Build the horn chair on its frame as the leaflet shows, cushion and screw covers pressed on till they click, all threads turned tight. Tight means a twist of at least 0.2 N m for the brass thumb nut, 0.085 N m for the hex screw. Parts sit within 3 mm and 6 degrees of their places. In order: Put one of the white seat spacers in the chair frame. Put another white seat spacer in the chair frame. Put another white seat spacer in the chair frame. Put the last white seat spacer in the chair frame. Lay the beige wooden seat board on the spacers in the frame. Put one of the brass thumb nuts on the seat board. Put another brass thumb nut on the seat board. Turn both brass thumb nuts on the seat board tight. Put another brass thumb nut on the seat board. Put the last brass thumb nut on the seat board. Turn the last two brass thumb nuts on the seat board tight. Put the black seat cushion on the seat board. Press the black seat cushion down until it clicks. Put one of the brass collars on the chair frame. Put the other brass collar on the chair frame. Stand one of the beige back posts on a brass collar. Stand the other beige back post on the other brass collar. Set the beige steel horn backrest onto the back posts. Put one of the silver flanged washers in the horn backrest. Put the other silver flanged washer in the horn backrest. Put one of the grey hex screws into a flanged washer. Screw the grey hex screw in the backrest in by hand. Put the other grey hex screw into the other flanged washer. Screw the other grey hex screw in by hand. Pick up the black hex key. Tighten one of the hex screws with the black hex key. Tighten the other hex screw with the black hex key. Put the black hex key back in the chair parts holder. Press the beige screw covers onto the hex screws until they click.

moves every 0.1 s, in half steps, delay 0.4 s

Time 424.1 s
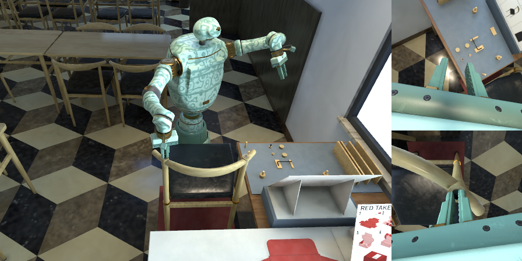C541 R479728471500600501400500493008e457689538 L639692599540587470440499420032e642668680

R504498501500612498500
R504498501500612498500
R504498501500610500500e497486504
R504498501498610500500
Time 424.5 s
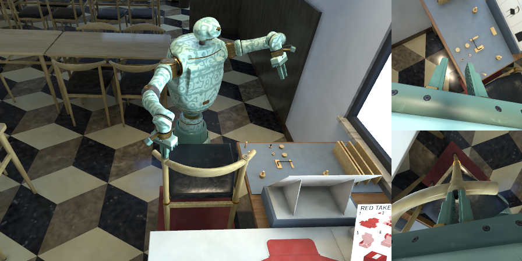C541 R479728471500600500428500570008e456688538 L639692599540587470440499420032e642668680

R504498501498612498500
R504498499500610498500
R504498499500610498500
R504498499498612498500
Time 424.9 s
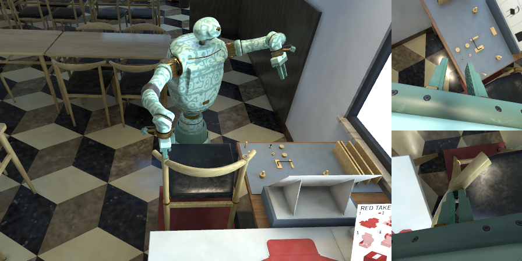C541 R479728471499600501504499600008e456686538 L639692599540587470440499420032e642669680

R504498499498612498500
R504498499498610498500
R504496499500610500500e504486503
R504496499500610498500
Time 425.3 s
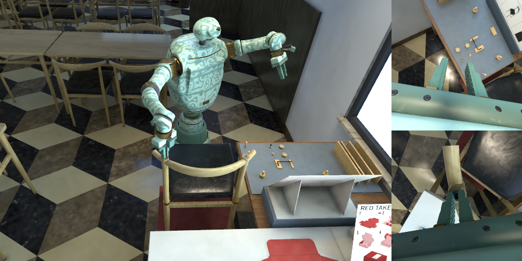C541 R479728471500600501577500564008e456684538 L639692599540587470440499420032e642669680

R502496498498610498500
R502496498498610500500
R502496498498612500500
R502496498498612500500
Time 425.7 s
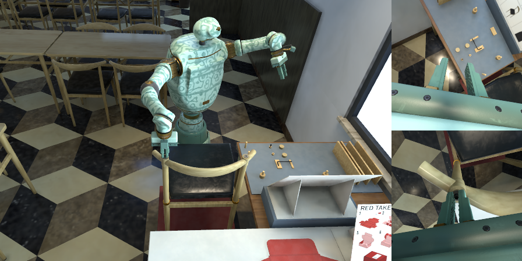C541 R479728471500600501599501486008e456682539 L639692599540587470440499420032e642669680

R502496498498612500500e500484502
R502496498498610498500
R502496498498598498500
R502496498498528500500
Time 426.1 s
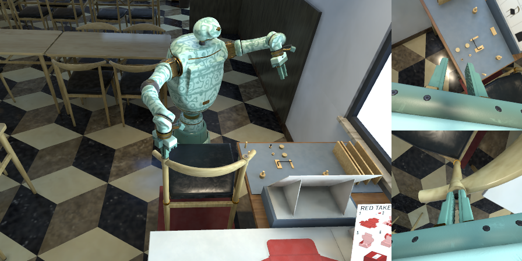C541 R479728471500600501556501417008e456681539 L639692599540587470440499420032e642669680

R502496498498454500511
R502496498500418500500
R500498500500422500500
R500500502500484500500
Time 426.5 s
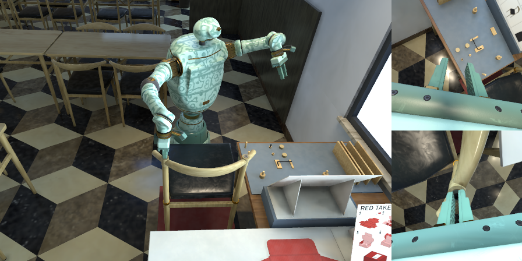C541 R479728471500600501487501401008e456679539 L639692599540587470440499420032e642669680

R498498502500552500481
R500498500500582500500
R500498500500580500500e500486502
R500500498498552500500
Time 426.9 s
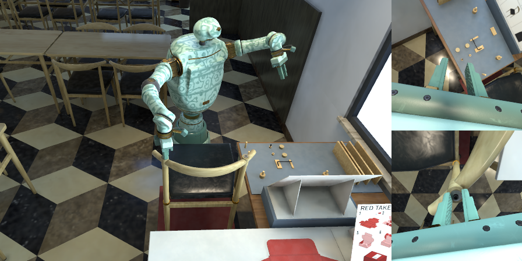C541 R480728471500600501535500406019e456680539 L639692599540587470440499420032e642669680

hold
hold
hold
hold
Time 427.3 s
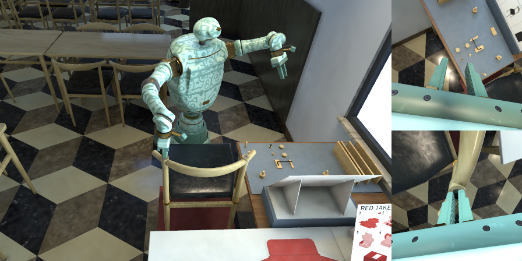C541 R479728471500600501482501402008e456678539 L639692599540587470440499420032e642668680

hold
R500500500500500500511
hold
hold
R500498500
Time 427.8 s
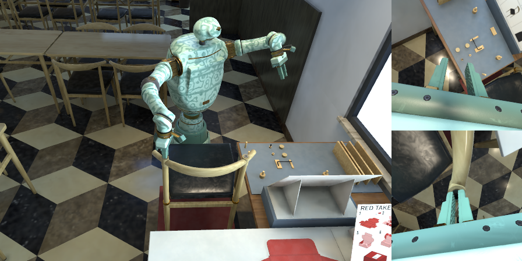C541 R479728471500600500478500402008e456678539 L639692599540587470440499420032e642668680

R500498502500476500500
R500498502500436500500
R500500500500408500500
R498500500500400500500
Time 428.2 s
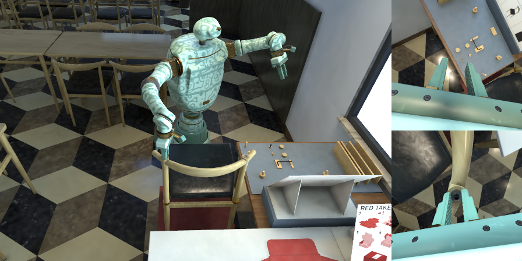C541 R479728471500600500478500403019e456678539 L639692599540587470440499420032e642668680

R500498502500398500500
R500498502500398500500
R500500502500398500500
R498500502500398502500
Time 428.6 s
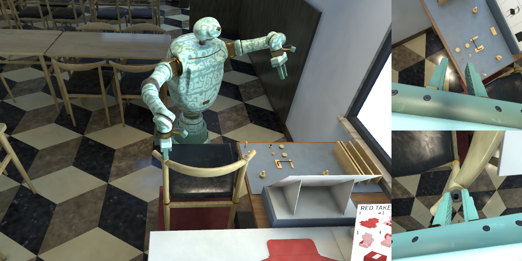C541 R479728471500600500536500407019e456680539 L639692599540587470440499420032e642668680

R498500500500398500500
R500500500500398500500e500504502
R500498502500398500500
R500498502500398500500
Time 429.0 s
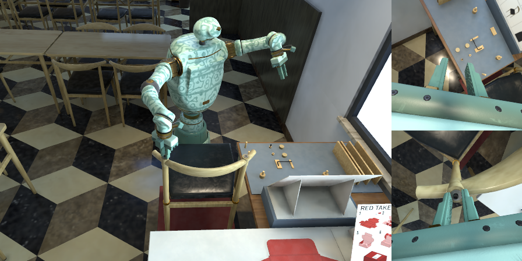C541 R479728471500600500591500459019e455682539 L639692599540587470440499420032e642668680

R500500500500398500500
R500500500500398502500
R500498502500398500500
R500498502500398500500
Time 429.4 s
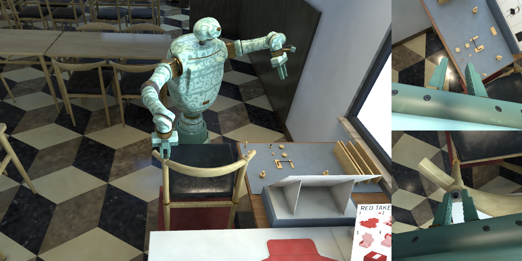C541 R479728471501600501594499534019e456684538 L639692599540587470440499420032e642669680

R500500502498398500500e496502497
R498500500498398502500
R498498502500398502500
R500500502500400500500
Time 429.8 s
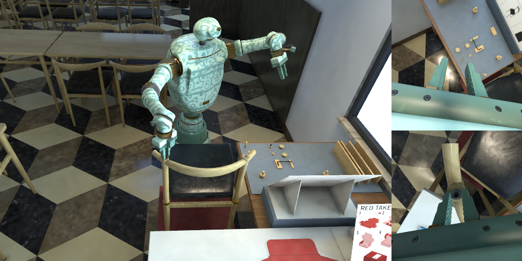C541 R479728471501600501544499590019e456686538 L639692599540587470440499420032e642669680

R500500500500444500500
R498500500500526500500
R500498500500582500481
R500498502500600500500
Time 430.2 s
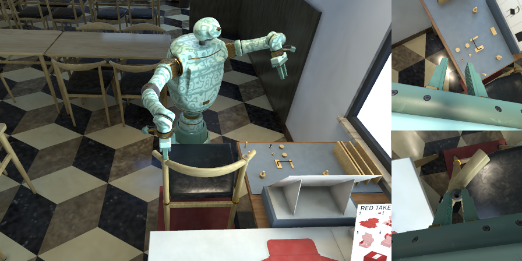C541 R479728471500600500470500595019e456687538 L639692599540587470440499420032e642669680

R500498502500602500500
R500498500500602500500
R500498500500602500500e499486504
R500498502500604500500
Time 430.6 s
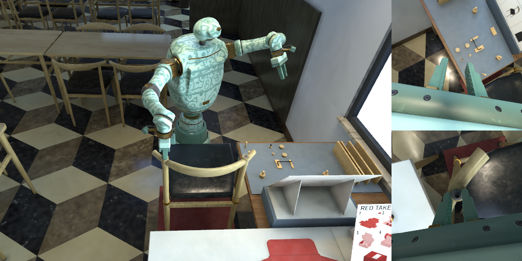C541 R479728471500600500512500599009e456686538 L639692599540587470440499420032e642669680

R500498502500604498500
R502498502500602498500
R502498502500602500500
R502498502500602500500
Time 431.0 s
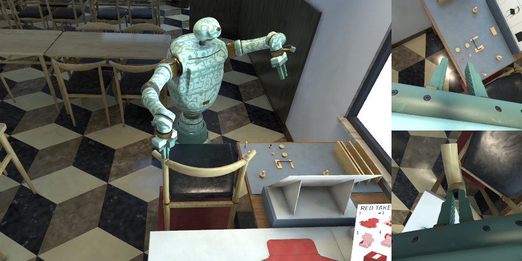C541 R479728471500600500578500563009e456684538 L639692599540587470440499420032e642669680

R502498502500602498500
R502498500498602498500
R504498501500602500500e501486504
R504498501500602500500
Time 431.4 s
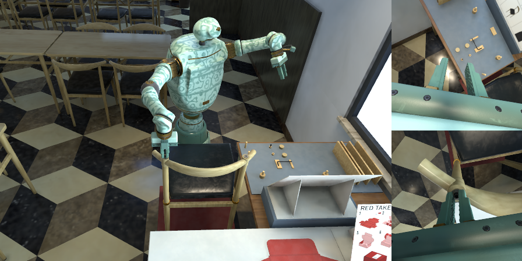C541 R479728471500600500600500491009e456683538 L639692599540587470440499420032e642669680

R504498501500602498500
R504498501498602498500
R502498498498604498500
R502498498498602500500
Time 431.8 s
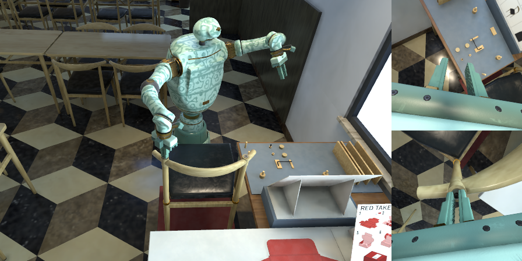C541 R479728471499600501566501425009e456681539 L639692599540587470440499420032e642669680

R502498498500580500500
R502498498500538500500
R500498500498510500500
hold
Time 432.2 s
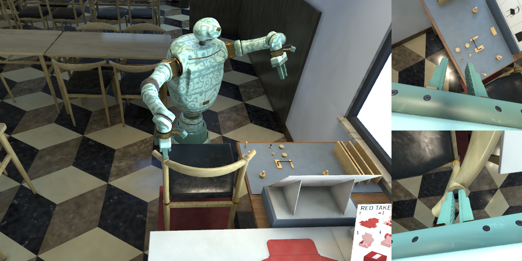C541 R479728471500600501495501400009e456679539 L639692599540587470440499420032e642669680

hold
hold
R500498500500500500510
hold
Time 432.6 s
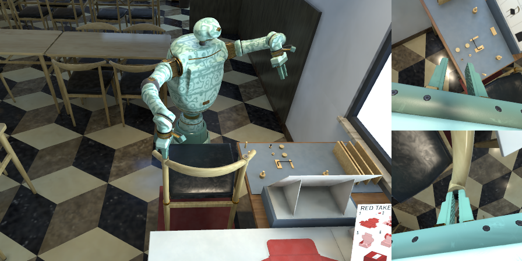C541 R479728471500600500478500402009e456679539 L639692599540587470440499420032e642669680

hold
R500498500
R500498500500476500500
R500498502500434500500
R500500502500404500500e498502500
